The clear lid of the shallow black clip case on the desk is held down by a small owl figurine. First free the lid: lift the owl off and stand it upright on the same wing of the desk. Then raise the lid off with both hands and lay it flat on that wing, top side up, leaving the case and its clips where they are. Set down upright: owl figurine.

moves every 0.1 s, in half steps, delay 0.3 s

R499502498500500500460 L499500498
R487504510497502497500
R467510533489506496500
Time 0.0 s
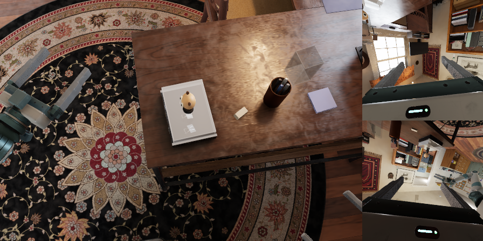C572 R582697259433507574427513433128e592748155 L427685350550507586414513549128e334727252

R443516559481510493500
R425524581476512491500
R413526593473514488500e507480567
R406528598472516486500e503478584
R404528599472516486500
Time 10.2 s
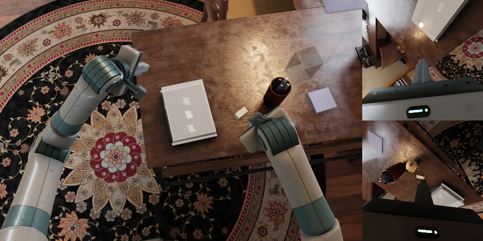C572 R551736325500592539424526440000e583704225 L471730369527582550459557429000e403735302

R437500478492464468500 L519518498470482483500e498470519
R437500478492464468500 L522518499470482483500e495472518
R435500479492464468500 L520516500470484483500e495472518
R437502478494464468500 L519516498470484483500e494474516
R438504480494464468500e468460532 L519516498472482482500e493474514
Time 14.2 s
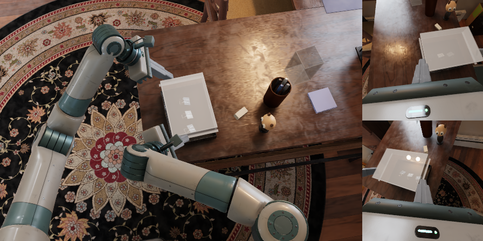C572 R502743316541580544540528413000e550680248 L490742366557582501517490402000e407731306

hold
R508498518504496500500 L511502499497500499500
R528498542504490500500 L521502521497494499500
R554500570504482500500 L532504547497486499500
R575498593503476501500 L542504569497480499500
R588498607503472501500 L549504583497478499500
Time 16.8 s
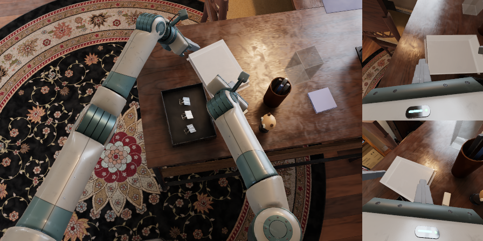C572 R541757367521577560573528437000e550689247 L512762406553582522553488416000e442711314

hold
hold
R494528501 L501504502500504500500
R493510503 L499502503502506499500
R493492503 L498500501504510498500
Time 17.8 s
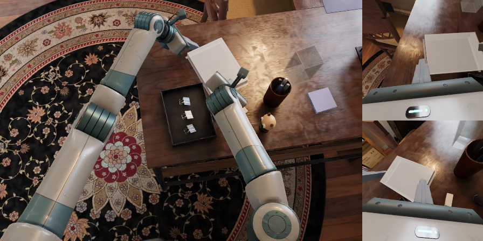C572 R540756369520579558572528437000e549688248 L511763407555581521549489413000e441712314

R490520434502520504500 L496500495504508498500
R494532454501516502500 L497502497503506497500
R499530474501510502500
hold
L499500494500502500500
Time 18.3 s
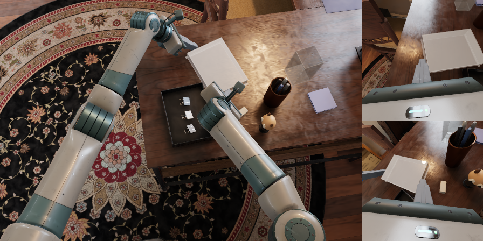C572 R538753357526578557564531430000e559684244 L511762407558579519542491410000e439712314

hold
hold
hold
R497518503497502499500 L499498494
R492536510496504500500 L499498492
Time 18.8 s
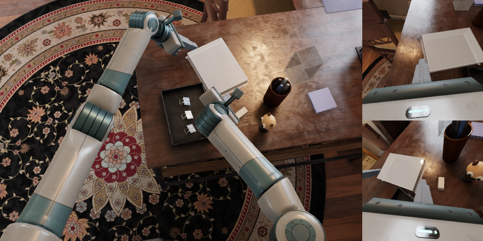C572 R537756355527578557562531428000e560686244 L510763407559579518540491409000e439712314

R488542517 L498498490
R487536519 L498500490
R490522516499502498500 L501500488503500501500
R492512512 L503498488
R493504510 L504500485
R495500509 L504498485
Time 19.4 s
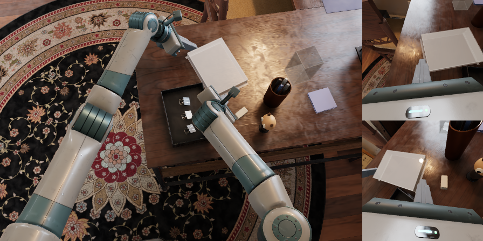C572 R536762358528579555560530426000e554689246 L510762406559579518540491409000e438713314

R494494507 L507494486
R492486506 L508486488
R494470505 L508472488
R493456503 L507460486
R493446503 L507450486
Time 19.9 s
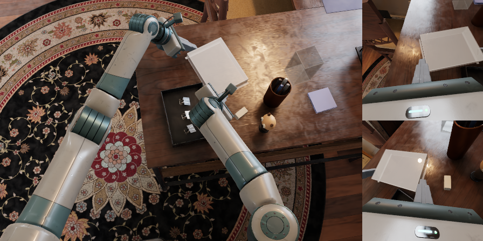C572 R535763359530579553560528425000e549690247 L510762405558579520541493409000e436716313

R491446504 L508450488
R491458504 L508462488
hold
hold
hold
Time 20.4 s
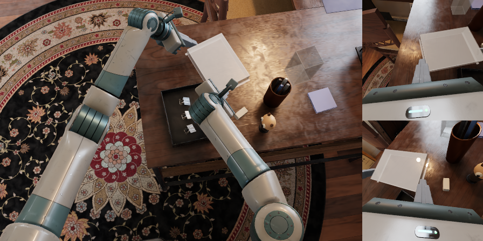C572 R535756360530579553559528425000e550686248 L510754405557579521542494409000e435714314

hold
R502500514503492503500 L510506493497498497500
R511506524503488503500 L513512499497492497500
R519514531503484503500 L513518500497488497500
R520516530503482503500 L513520500499488498500
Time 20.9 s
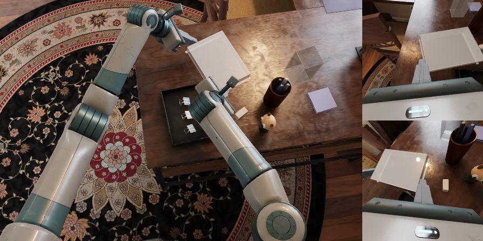C572 R535753360530579553560528425000e551684248 L510752405557579521542493409000e435714314

R514520526503484503500 L513524499499490498500
R509524520503488503500 L512528497499492498500
R500528515 L511532495
R495530509503494501500 L509536491
R492530506 L508532490
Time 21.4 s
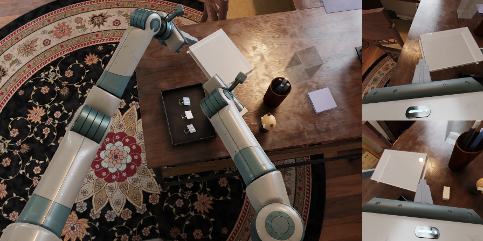C572 R540757365525580555566528430000e550686248 L511755407556579526550493414000e436715314

R490526502 L508528488
R490516502 L508518488
hold
hold
hold
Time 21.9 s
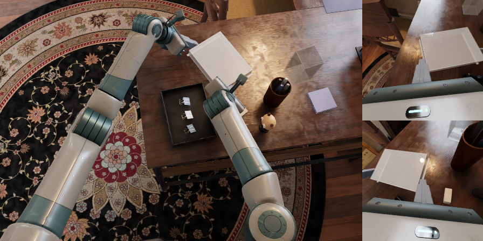C572 R541763366524580555567527431000e547691248 L511761408555579527552493415000e437717313

R492502501503498503500
hold
hold
hold
R499500489 L502500499
R508494479 L494494511
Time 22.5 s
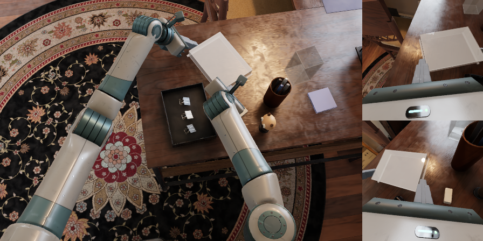C572 R541763366524579556567528432000e548691248 L511762408555579527552493415000e437717312

R514474474 L490474518
R518450472 L484448518
R507420473 L483420506
R494402468 L479398492
R476392462 L473392470
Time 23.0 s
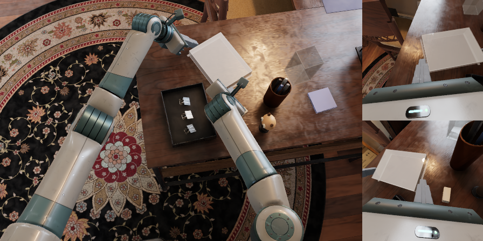C572 R542762364523579557568529432000e553690246 L511761410556579526551492414000e438714314

R462394456500500500540e531438490 L466394454500500500540
R454404453500500500540 L467404442498500501540
R455416455500500500540 L468416444498502501540
R463432462500500500540 L475434450498502501540
R471450471498500501540 L480450461500502500540
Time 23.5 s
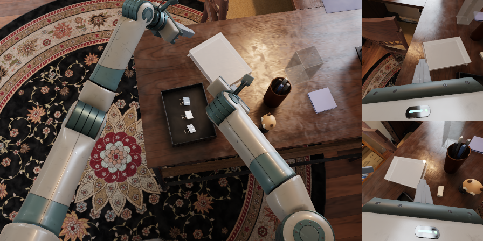C572 R540744358522579557568530433009e563678243 L506743408556579526551492414000e433712315

R483470481498500501540 L488470475500500500540
R491486489498500501539 L494486487500500500540
L499496492499500498520
R498498496500500500500 L500498496
hold
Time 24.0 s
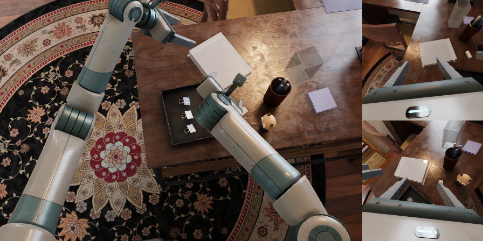C572 R533730351522579557568530433117e566670242 L501729399556579526551493414108e425714315

L501498497500500500500
hold
L501500497
hold
hold
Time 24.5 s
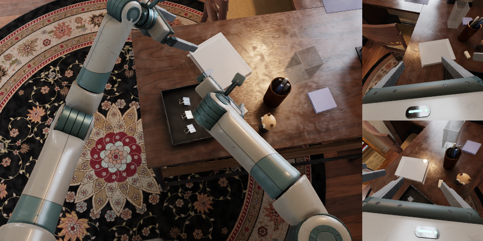C572 R532729351522579557568529432128e565669242 L501728399556579526551492414128e425714315

hold
hold
hold
hold
hold
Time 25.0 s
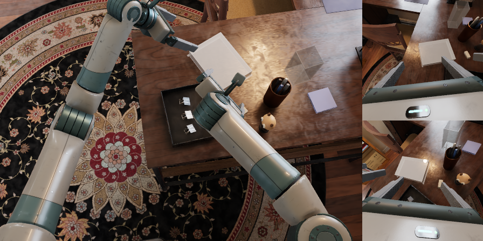C572 R532729351522579557568529432128e565669242 L501729399556579526551492414128e425714315

hold
hold
hold
hold
hold
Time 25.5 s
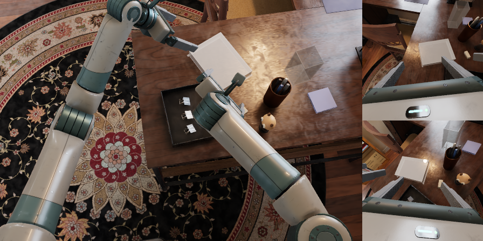C572 R532729351522579557568529432128e565669242 L501729399556579526551492414128e425714315

done
